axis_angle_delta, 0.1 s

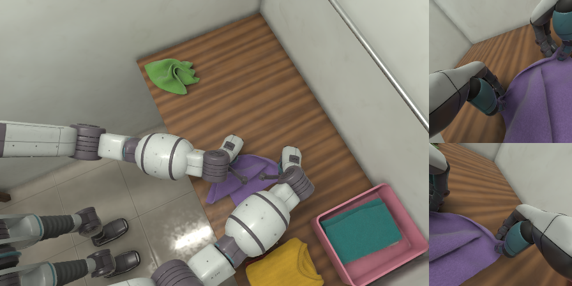R 891 -96 22, 0 -1 -100, 69 72 -1, 11, tips 21 40 154, 30 70 155, 6 73 155. L 732 22 22, 0 0 -100, -74 -68 0, 13, tips 21 -39 153, 30 -73 155, 5 -73 155. Base. Camera 529 -256 1148, 14 30 -94, 90 -43 0

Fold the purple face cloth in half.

right position: -0.1 -0.3 -0.3; rotation: 0.63 -0.08 0.77 0.1; gripper: 0.0; thumb: 0.0 0.6 0.0; index: 0.0 -0.7 -0.1; middle: 0.0 -0.5 0.0
left position: -0.2 -0.1 -0.2; rotation: 0.98 0.16 -0.08 0.1; gripper: 0.5; thumb: 0.0 -0.4 0.0; index: 0.0 0.6 0.0; middle: 0.0 0.6 0.0
base: 0.0 0.0 0.0
